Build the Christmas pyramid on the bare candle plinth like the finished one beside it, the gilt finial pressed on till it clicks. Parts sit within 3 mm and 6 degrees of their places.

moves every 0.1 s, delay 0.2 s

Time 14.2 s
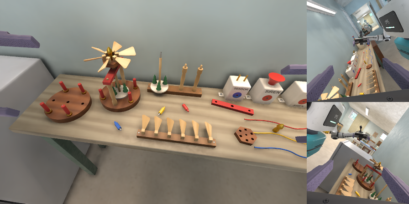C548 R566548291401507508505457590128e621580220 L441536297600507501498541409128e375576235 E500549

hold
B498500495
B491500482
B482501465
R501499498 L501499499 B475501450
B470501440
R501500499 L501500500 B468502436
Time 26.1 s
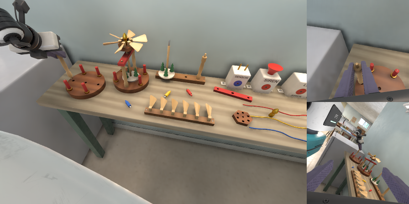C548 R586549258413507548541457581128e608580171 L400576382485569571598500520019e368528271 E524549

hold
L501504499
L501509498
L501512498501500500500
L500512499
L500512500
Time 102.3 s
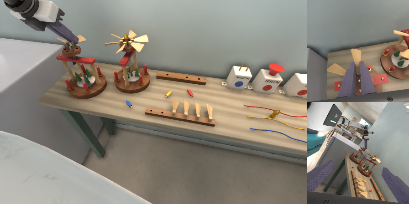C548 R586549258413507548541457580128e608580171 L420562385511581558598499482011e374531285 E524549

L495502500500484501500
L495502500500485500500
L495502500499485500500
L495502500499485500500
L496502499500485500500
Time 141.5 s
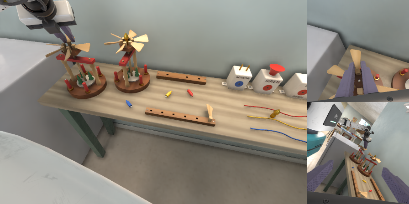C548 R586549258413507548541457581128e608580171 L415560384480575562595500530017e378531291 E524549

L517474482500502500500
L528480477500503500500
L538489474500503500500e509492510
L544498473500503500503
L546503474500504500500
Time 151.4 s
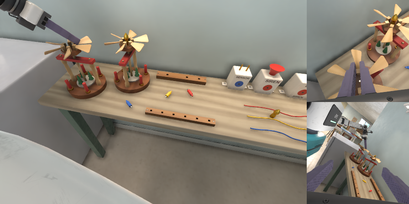C548 R586549258413507548541457580128e608580171 L424561382540578548576501435011e373532283 E524549

L496502503500485500500
L497501503500487500500
L498499501502492499500
L499497499505498498500
L501497499504505498500
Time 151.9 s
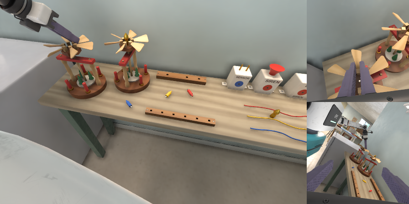C548 R586549258413507548541457580128e608580171 L422561384526578557591501458011e372532282 E524549

L503498499501511499500
L504499499500515500500
L505499497500516500500
L505500497500515500500
L504501498500513500500
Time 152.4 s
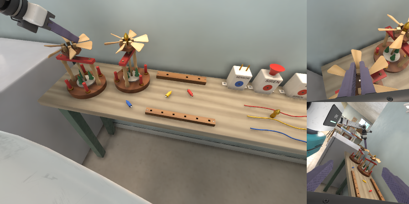C548 R586549258413507548541457581128e608580171 L423560383536575556583501445011e371533279 E524549

L502501499500508500500
hold
hold
L500500500500500500510
L500500500500500500506
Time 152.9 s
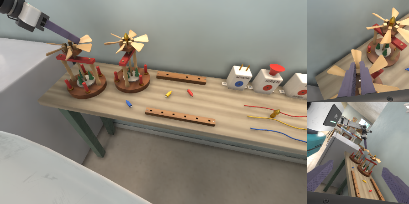C548 R586549258413507548541457580128e608580171 L424560382544575549574501432011e372532281 E524549

hold
hold
hold
hold
hold
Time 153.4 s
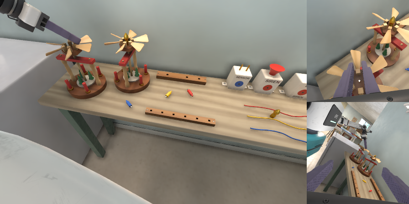C548 R586549258413507548541457581128e608580171 L424560382544575549574501432018e372532281 E524549

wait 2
L497488496
L497475492
L508472489
L523477488
L538484488501501499500
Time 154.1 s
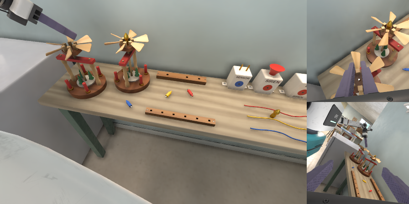C548 R586549258413507548541457580128e608580171 L425552379544575550574501432017e372532281 E524549

L549490488501501499503
L553496489
L554500490500501499506
L554502490
L554503491501501499503e514493519
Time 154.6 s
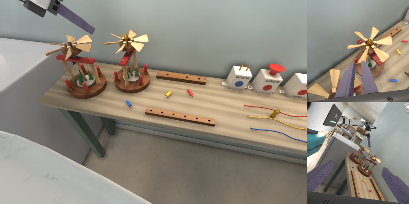C548 R586549258413507548541457581128e608580171 L447547373545574550573501432023e374531286 E524549

L554505491501501499500e516491521
L553506491501501499504e518492522
L553509492501501499500e523493525
L553509492501501498503e525494525
L553511492e527495525
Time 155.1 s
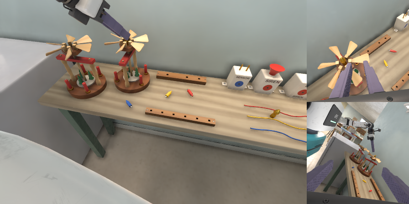C548 R586549258413507548541457581128e608580171 L477550368547573550572501431030e383527297 E524549

L552512492501501499503e531494525
L552512492501501499500
L552513492501501499504
L552515492501501499500
L551516492501501498503
